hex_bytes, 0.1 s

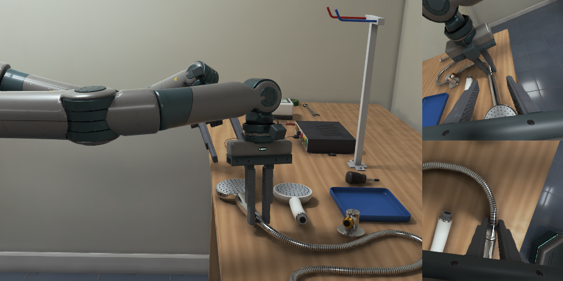R 118 498 1080, 4 99 -15, -98 1 -21, 21. L 55 400 1223, 27 51 -82, -95 27 -15, 60. Camera 529, 1 29 96, 100 -4 0

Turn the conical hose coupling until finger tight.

8297BA80F83D8137E0FFF800800800800800800886
